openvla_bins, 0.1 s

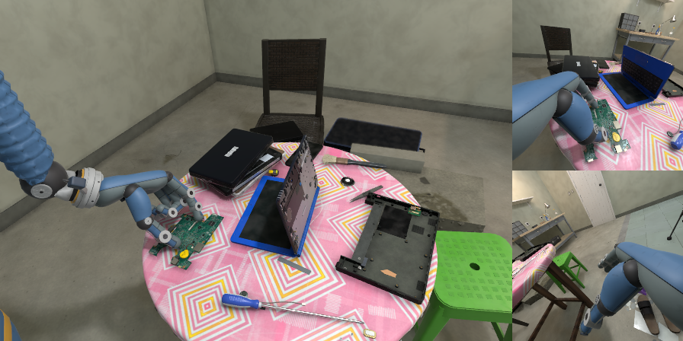R -64 539 461, 32 -5 95, 93 20 -30, 154, tips 26 -17 196, 37 167 199, 7 168 200, -22 168 194. L -179 139 772, 61 76 23, -47 57 -67, 41, tips 28 -30 199, 27 -124 200, 11 -70 119, -19 -65 107. Camera 1298, -7 -78 -62

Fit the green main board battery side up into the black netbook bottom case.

128 128 128 128 128 128 255 128 128 128 128 128 128 128 128 128 128 128 128 128 128 128 128 128 128 59 128 127 128 128 128 128 128 128 128 128 128 128
